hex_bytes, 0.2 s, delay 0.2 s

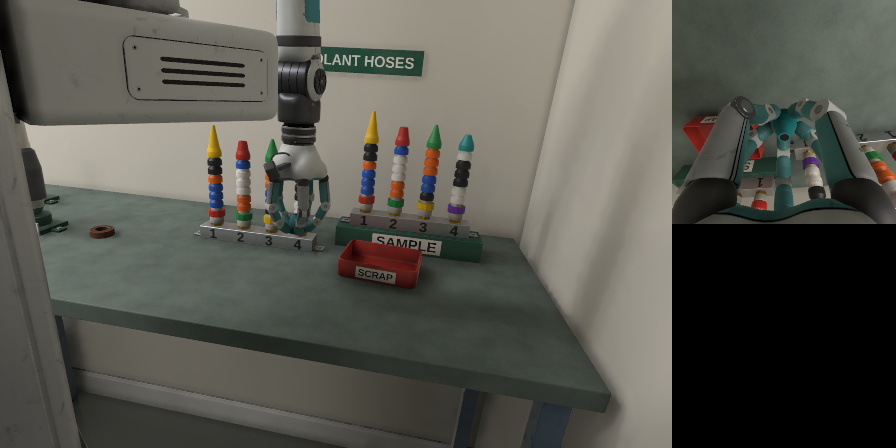R -59 250 701, 0 100 0, -28 0 96, 25, tips 0 -21 146, 20 -6 147, 12 17 146, -13 16 146, -20 -6 146. Base. Camera 1231, 2 33 94, 100 -6 0

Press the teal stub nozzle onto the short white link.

7959C464C7FA80481FEE880080080080080080080080080080E80B805800800800800800800
